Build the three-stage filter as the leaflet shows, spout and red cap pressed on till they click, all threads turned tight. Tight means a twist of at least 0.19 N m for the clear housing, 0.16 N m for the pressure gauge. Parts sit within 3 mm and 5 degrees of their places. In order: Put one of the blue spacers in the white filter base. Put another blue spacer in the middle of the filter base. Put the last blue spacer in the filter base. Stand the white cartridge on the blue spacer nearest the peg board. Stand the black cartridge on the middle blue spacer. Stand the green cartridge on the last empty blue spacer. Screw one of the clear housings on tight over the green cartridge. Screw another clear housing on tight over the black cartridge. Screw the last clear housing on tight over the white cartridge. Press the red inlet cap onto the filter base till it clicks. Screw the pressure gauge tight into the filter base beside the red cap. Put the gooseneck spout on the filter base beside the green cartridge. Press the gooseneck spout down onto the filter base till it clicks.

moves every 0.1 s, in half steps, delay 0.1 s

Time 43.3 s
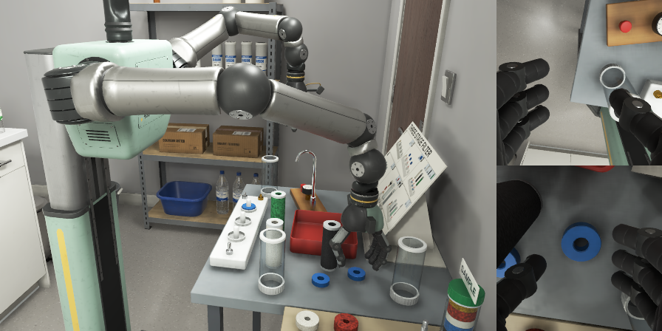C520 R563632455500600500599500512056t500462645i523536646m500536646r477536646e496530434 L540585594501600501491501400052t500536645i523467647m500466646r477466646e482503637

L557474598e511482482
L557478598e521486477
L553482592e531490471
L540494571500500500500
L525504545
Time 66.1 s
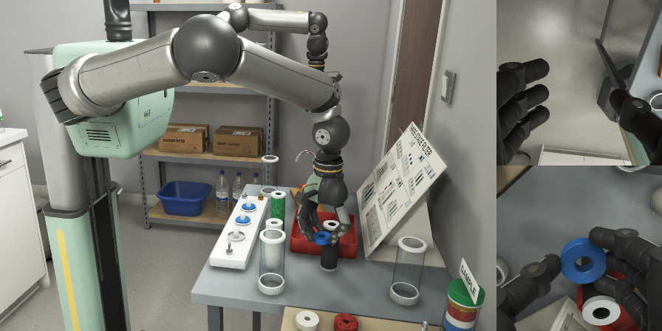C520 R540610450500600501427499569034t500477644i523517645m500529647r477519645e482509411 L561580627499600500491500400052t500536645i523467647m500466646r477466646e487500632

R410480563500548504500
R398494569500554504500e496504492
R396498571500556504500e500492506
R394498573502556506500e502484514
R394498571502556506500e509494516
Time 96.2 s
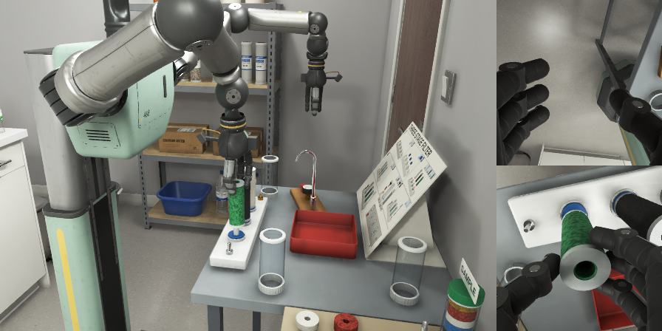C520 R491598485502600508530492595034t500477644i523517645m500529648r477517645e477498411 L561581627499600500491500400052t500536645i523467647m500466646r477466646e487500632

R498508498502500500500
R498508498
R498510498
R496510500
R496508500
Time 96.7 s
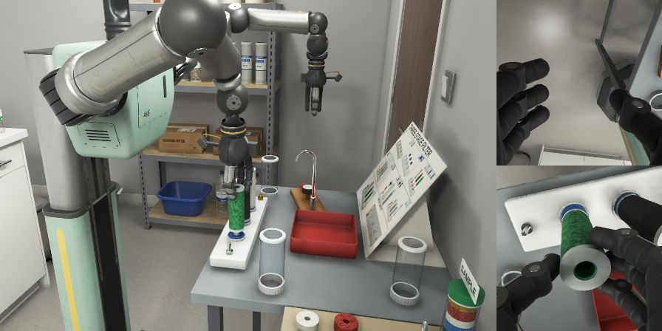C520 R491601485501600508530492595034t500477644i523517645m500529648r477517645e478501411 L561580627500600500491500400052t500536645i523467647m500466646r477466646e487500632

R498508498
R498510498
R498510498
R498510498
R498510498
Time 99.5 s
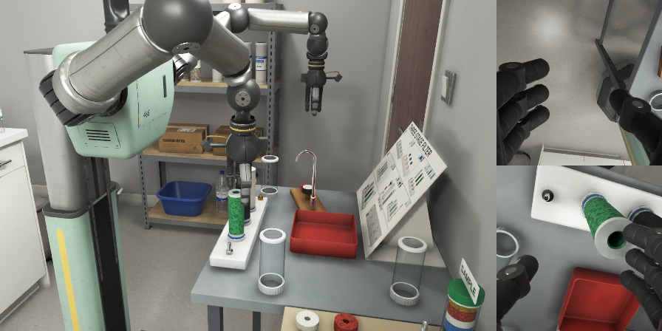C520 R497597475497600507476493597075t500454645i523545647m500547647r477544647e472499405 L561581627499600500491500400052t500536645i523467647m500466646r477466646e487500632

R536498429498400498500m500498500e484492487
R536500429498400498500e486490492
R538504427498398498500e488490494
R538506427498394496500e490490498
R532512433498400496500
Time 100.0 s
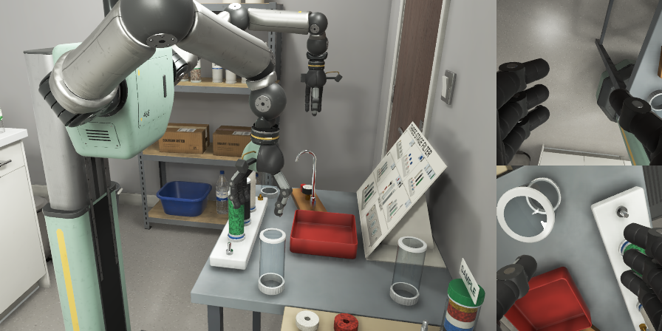C520 R507598456494600502408493539074t500454645i523545647m500546647r477545647e467496401 L561581627499600500491500400052t500536645i523467647m500466646r477466646e487500632

R521514455498424498500
R511514474498450498500
R504508490500476498500
hold
R496500498500500500500
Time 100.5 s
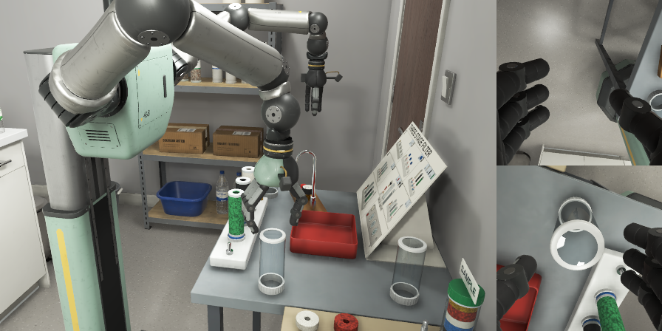C520 R513601445495600498402495479074t500454645i523545647m500546647r477545647e466496400 L561580627499600500491500400052t500536645i523467647m500466646r477466646e487500632

hold
R498504498
R502518498e514522498
R502532498502500502500e520538495
R500538498e518534495
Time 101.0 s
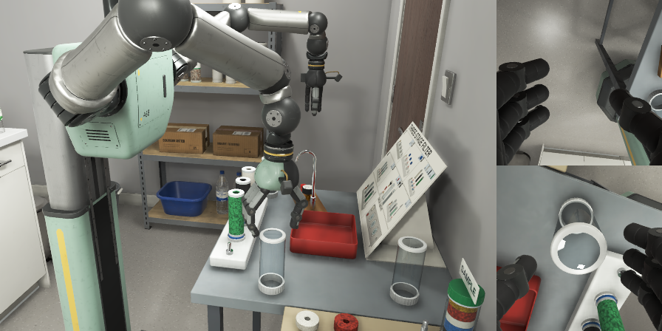C520 R513604445495600498403495478074t500454645i523545647m500546647r477545647e467498400 L561580627500600500491500400052t500536645i523467647m500466646r477466646e487500632

R500530498e514522502
R498514498
R496502498
hold
hold
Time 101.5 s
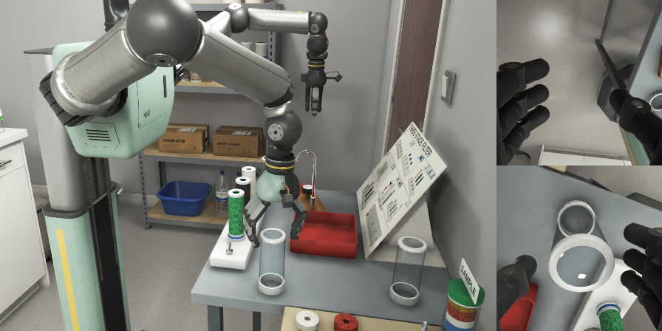C520 R513609445494600499403494478074t500454645i523545647m500546647r477545647e469503399 L561580627500600500491500400052t500536645i523467647m500466646r477466646e487500632

Rt500503500i500497500m500497500r500498500
Rt500506500i500494500m500494500r500494500
Rt500509500i500491500m500491500r500491500
Rt500511500i500489500m500489500r500489500
Rt500512500i500488500m500488500r500488500
Rt500512500i500489500m500488500r500489500
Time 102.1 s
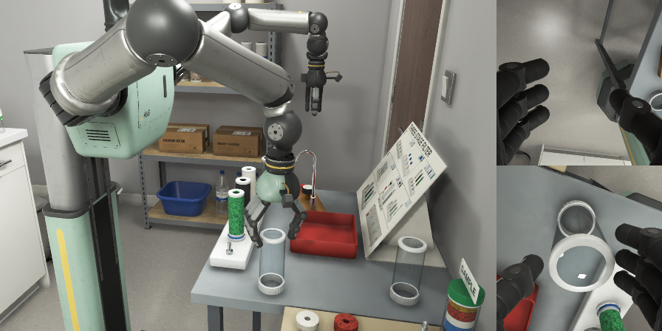C520 R513609445494600499403494478058t500461645i523536647m500537647r477536647e469503399 L561581627499600500491500400052t500536645i523467647m500466646r477466646e487500632

Rt500504499i500499499m500498499r500499499
Rt500513497i500497499m500492498r500497499
Rt500523492i500493497m500486496r500492497
Rt500524492i500491498m500483496r500489497
R498492498t500526492i500489498m500478496r500485497
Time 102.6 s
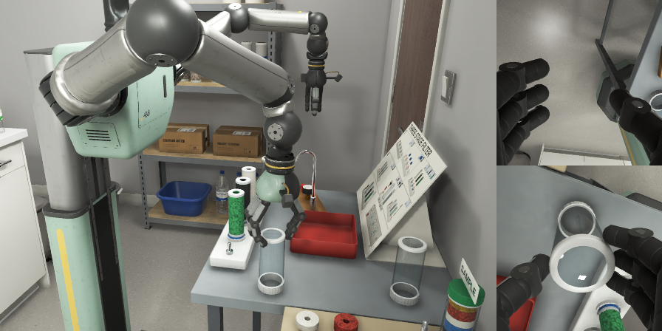C520 R513609445494600499403494478050t500468644i523527645m500536647r477530646e469503399 L561581627499600500491500400052t500536645i523467647m500466646r477466646e487500632

R498476498i500491498m500477495r500484496
R496462500
R496458500t500525492i500493499
R498464498
R498480498
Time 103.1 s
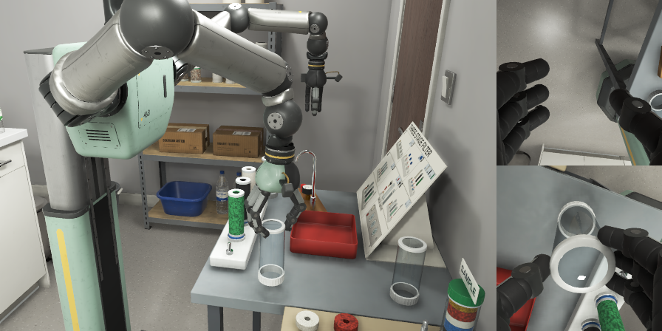C520 R513602445495600499403495478049t500469644i523524645m500535647r477529646e466499399 L561580627499600500491500400052t500536645i523467647m500466646r477466646e487500632

hold
hold
hold
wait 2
R496500498
R496500498
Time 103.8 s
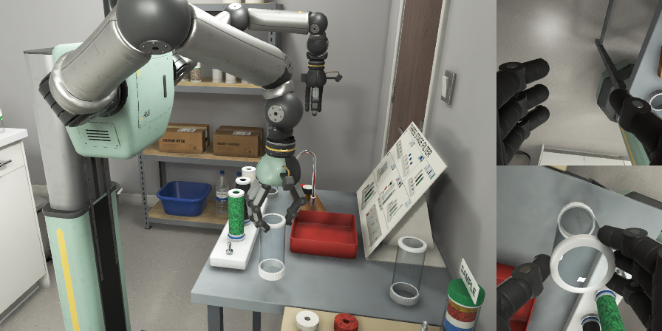C520 R513600445494600499403494478049t500469644i523524646m500535647r477529646e466498399 L561580627499600500491500400052t500536645i523467647m500466646r477466646e487500632

hold
hold
R496474500500482500500
R494446502500460500500
R489418516500432500500
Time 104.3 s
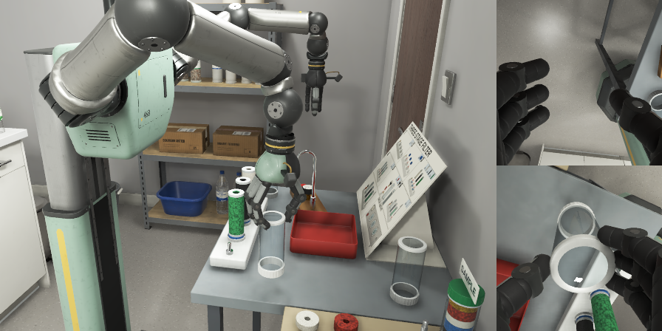C520 R513597445495600498405494469049t500469644i523524646m500535647r477529646e466497399 L561581627499600500491500400052t500536645i523467647m500466646r477466646e487500632

R479402531498408500500e475432533
R469404547498396500500e473428541
R462416561498392500500i500493498r500486497e477438543
R456430575498388502500e481444545
R451442584500388502500e483450547
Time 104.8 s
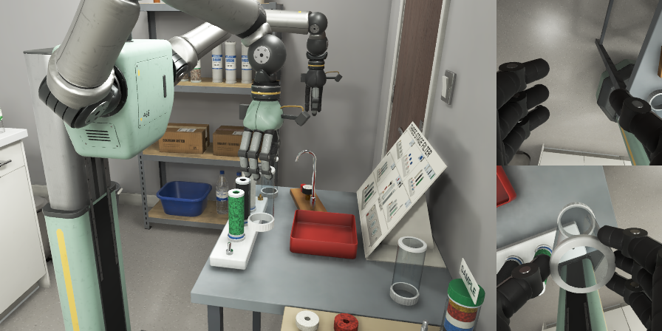C520 R506573457498600494465494406049t500469644i523524646m500535647r477529646e458481407 L561580627499600500491500400052t500536645i523467647m500466646r477466646e487500632

R449452588500388502500e485456546
R447460586500392500500e487462544
R449472584500390500500e491470542
R456486573500396500500e497478536
R470504549500418500500e505490524
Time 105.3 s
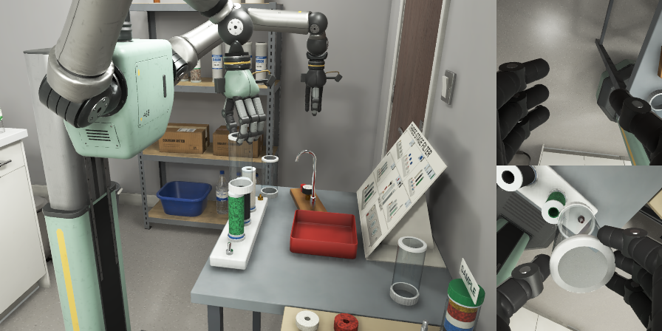C520 R494563481505600494564493423049t500469644i523524646m500535647r477529646e454469419 L561581627499600500491500400052t500536645i523467647m500466646r477466646e487500631

R483516527500444500500e510500512
R492514508502470502500e510506504
R496506500
hold
hold
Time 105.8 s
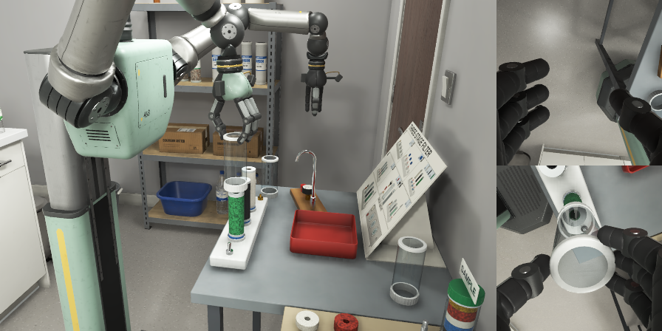C520 R491566486505600497587494451049t500469644i523524646m500535647r477529646e455468423 L561581627499600500491500400052t500536645i523467647m500466646r477466646e487500631

R498514500
R498534500500502502500
R500552500
R500560498
R498566498
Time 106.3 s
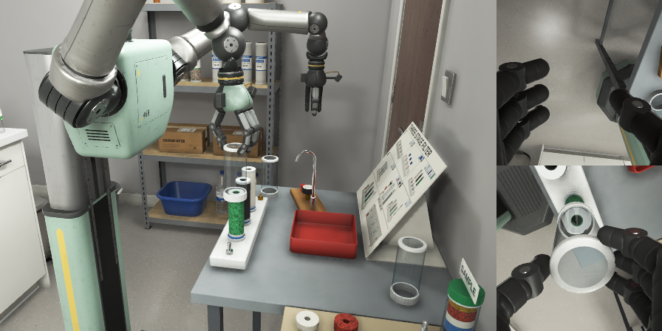C520 R491574487504600497587495450049t500469644i523524646m500535647r477529646e460471424 L561581627499600500491500400052t500536645i523467647m500466646r477466646e487500631

R496566498e539526517
R496564498
R496564498
R498558498
R498546498
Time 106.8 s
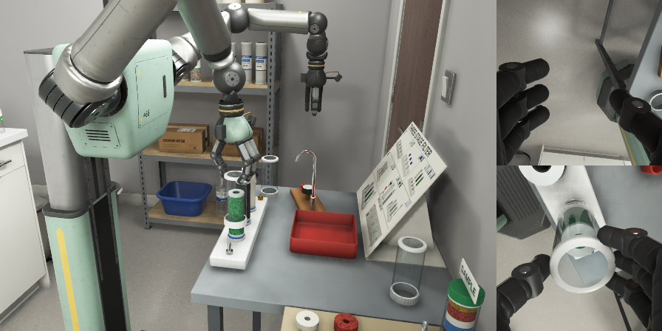C520 R491592487504600496587495450049t500469644i523524646m500535647r477529646e471478427 L561580627500600500491500400052t500536645i523467647m500466646r477466646e487500632

R498524498
hold
R496498498
hold
hold
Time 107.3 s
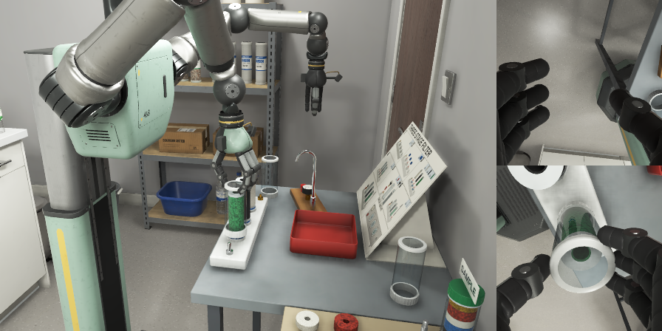C520 R491597487504600497587495450049t500469644i523524646m500535647r477529646e475482428 L561580627500600500491500400052t500536645i523467647m500466646r477466646e487500632

R498502498
R498506498
R496508498
R496506498
R498506498
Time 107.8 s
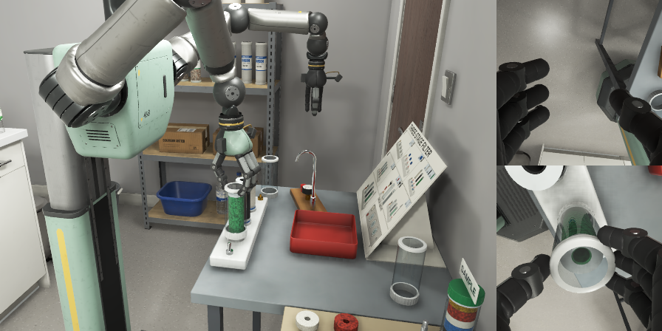C520 R491599487504600497587495450049t500469644i523524646m500535647r477529646e475483428 L561581627499600500491500400052t500536645i523467647m500466646r477466646e487500631

R498508498
R498498498
hold
hold
hold
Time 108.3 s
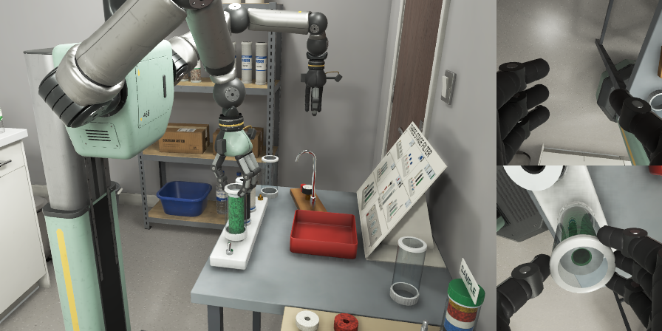C520 R491599486504600497587495450049t500469644i523524645m500535647r477529646e476483428 L561581627499600500491500400052t500536645i523467647m500466646r477466646e487500631

hold
hold
R496500498500504500500
R498500500500528500500
R500500500500558500500
R502502500500586500500
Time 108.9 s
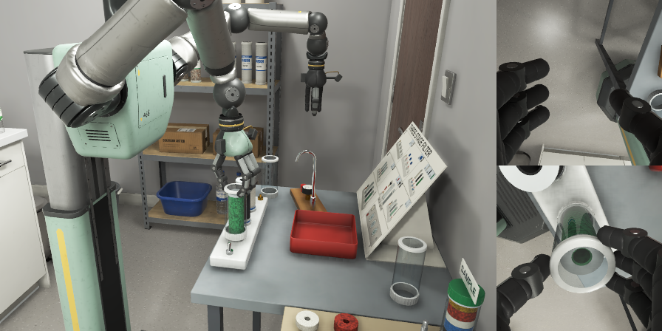C520 R491599487504600496582494443049t500469644i523523645m500535647r477529646e476484429 L561580627500600500491500400052t500536645i523467647m500466646r477466646e487500632

R502502500500604500500e512514504
R502500498502616500500
R502500496502616498500
R502500496500614500500e512518492
R502500496500616500500
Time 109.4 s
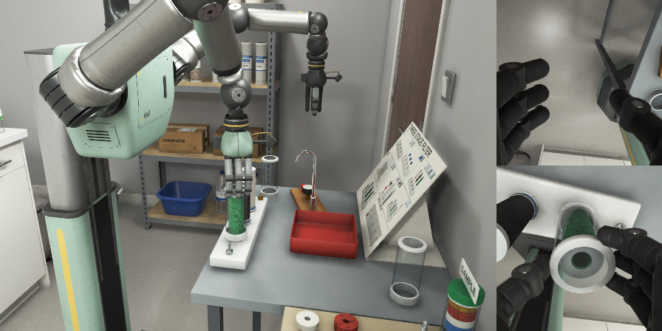C520 R492600486499600494501494400049t500469644i523523645m500535647r477529646e479488428 L561580627500600500491500400052t500536645i523467647m500466646r477466646e487500631

R500500494500616500500
R500500494502616498500e503522476
R500500494502614498500
R500500494502614500500
R498500494502616500500e499522474
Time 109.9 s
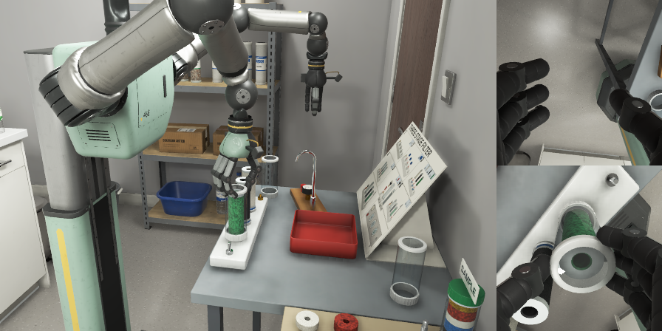C520 R493600485495600498412494452049t500469644i523523645m500535647r477529646e480494422 L561580627499600500491500400052t500536645i523467647m500466646r477466646e487500632

R498500494500616500500i500493497
R498500494500614500500
R498500494500616498500e497518476
R496500494500614498500
R494500496500616498500e497512484
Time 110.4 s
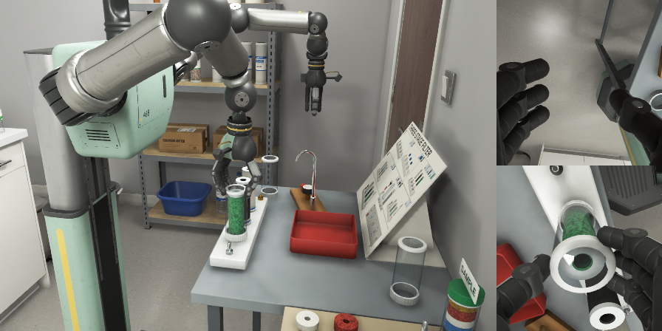C520 R492600485495600504417494555049t500469644i523523645m500535647r477529646e480499415 L561580627500600500491500400052t500536645i523467647m500466646r477466646e487500631

R496500496500616500500
R496500496502614500500e500510492
R496500496502616498500
R496500498500616498500
R494500498500616500500e508504512
